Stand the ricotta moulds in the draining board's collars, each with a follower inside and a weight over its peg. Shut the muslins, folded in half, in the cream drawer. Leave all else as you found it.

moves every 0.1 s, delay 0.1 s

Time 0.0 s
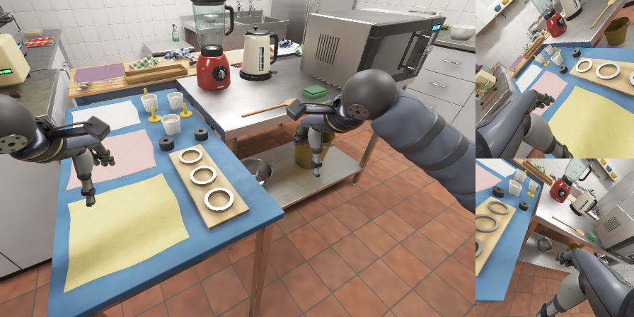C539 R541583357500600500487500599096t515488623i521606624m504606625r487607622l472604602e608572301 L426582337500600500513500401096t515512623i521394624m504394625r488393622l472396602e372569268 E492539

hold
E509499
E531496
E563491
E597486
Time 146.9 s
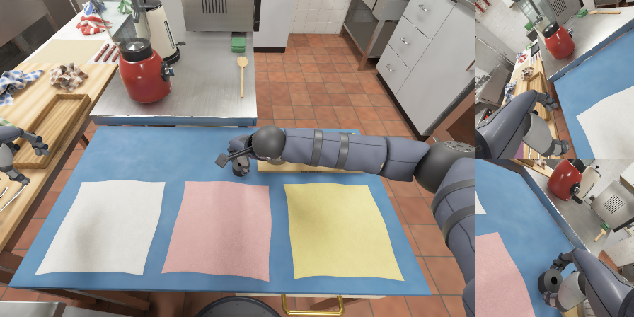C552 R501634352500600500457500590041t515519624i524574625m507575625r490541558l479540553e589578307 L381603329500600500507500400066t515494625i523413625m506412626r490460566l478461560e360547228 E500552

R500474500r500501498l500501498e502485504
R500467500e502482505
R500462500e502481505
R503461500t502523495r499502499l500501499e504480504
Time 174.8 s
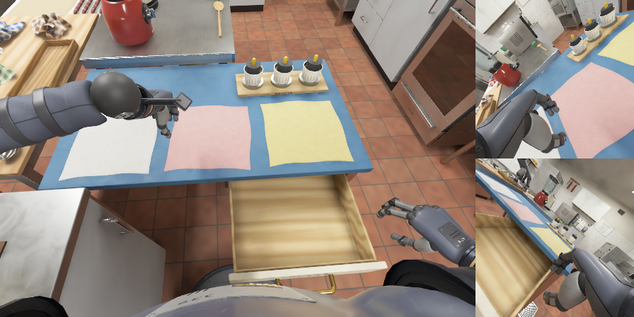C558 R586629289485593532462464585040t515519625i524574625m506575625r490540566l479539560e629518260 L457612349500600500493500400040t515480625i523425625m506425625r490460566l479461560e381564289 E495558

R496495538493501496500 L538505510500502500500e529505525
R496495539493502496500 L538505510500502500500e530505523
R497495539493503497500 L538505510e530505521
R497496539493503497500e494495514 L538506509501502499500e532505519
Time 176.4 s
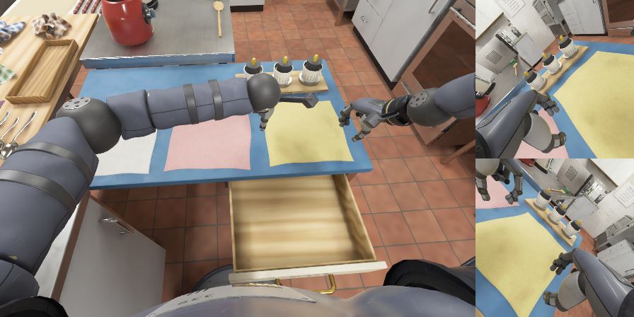C558 R580626356499600503472497596040t515519625i524574625m506575625r490540566l479539560e608512294 L519624363500600502487502401040t515480625i523425625m506425625r490460566l479461560e438573313 E495558

R495506524500502499500 L517511503
R496508520 L512513502
R497512512500501500500 L507513501
R499514505 L502513500
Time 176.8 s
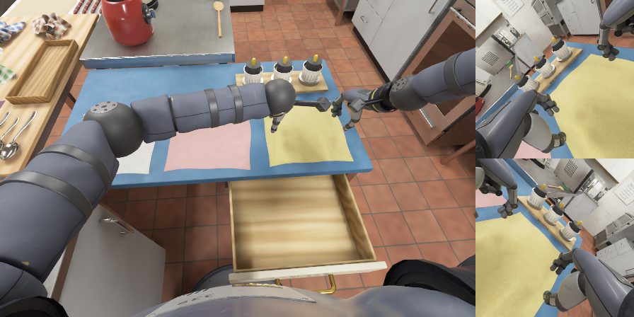C558 R578629367500600502475498597040t515519625i524574625m506575625r490540566l479539560e603516301 L527629365500600502487502401040t515480625i523425625m506425625r490460566l479461560e447575313 E495558

R500513500 L500511500
R500510500 L500509500
R500506499 L500505500
hold
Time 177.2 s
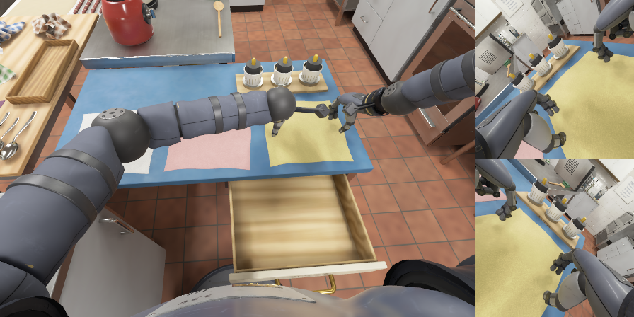C558 R577634368500600502475498597040t515519625i524574625m506575625r490540566l479539560e603521304 L528634365500600502487502401040t515480625i523425625m506425625r490460566l479461560e448577312 E495558

hold
hold
hold
R502494498
R505488496
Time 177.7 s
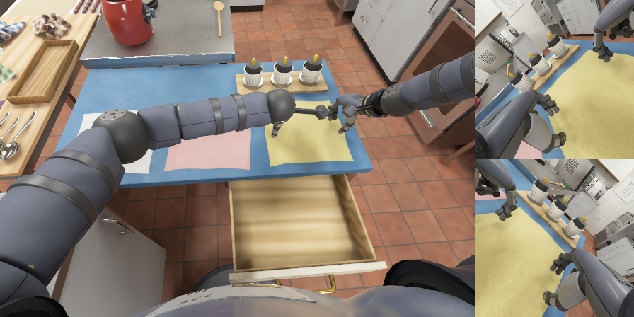C558 R578635368500600502475498597040t515519625i524574625m506575625r490540566l479539560e603521304 L528635365500600502487502401040t515480625i523425625m506425625r490460566l479461560e448578312 E495558

R508482493
R510478490 L500499499500501500500
R514475487
R518474484
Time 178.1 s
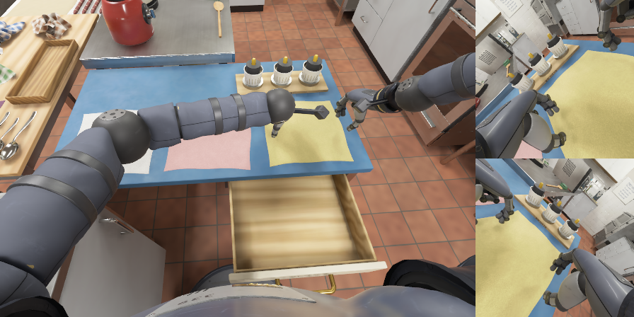C558 R581627365500600502475498597040t515519625i524574625m506575625r490540566l479539560e606516299 L528635365500600502486502401040t515480625i523425625m506425625r490460566l479461560e448578312 E495558

R521476483
R522480482
R521483483
R520486485
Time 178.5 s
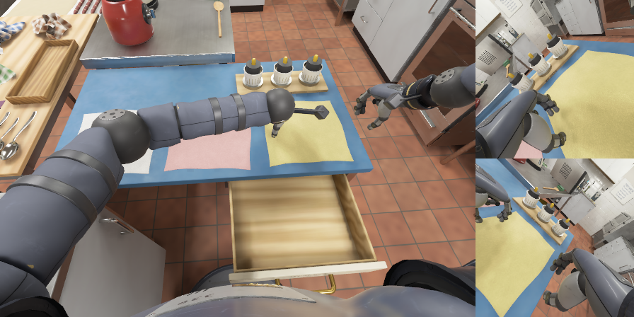C558 R590617357500600502475498597040t515519625i524574625m506575625r490540566l479539560e611508287 L528635365500600502486502401040t515480625i523425625m506425625r490460566l479461560e448578312 E495558

R518489486
R516491487
R514493489
R512495491
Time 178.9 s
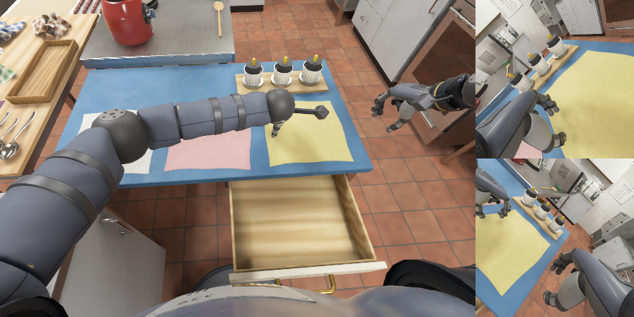C558 R598612352500600502475498597040t515519625i524574625m506575625r490540566l479539560e616505277 L528635365500600502486502401040t515480625i523425625m506425625r490460566l479461560e448578312 E495558

R510497492
R508497494
hold
hold
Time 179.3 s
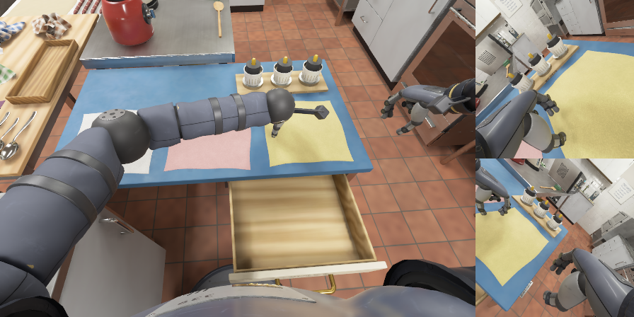C558 R602611349500600502475498597040t515519625i524574625m506575625r490540566l479539560e618505272 L528635365500600502486502401040t515480625i523425625m506425625r490460566l479461560e448578312 E495558

R500500500
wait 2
R500499500
R501496502502500500500
R503492504504501500500
